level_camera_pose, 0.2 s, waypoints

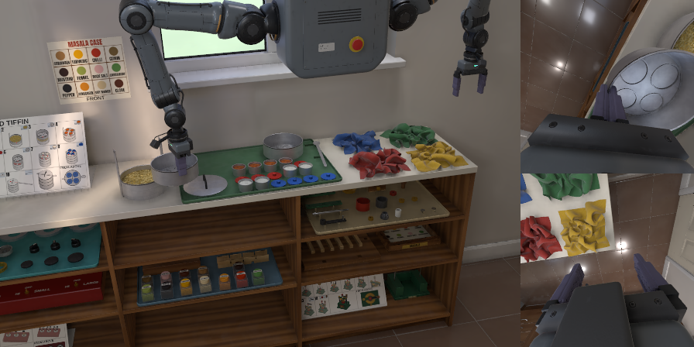R 776 697 2005, 0 100 0, 98 0 22, 94. L -311 840 1693, 0 100 1, -46 -1 89, 4. Base. Camera 1822, -2 45 89, 100 4 0
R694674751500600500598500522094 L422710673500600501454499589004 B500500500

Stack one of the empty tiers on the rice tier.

L402710673499600501451498587000
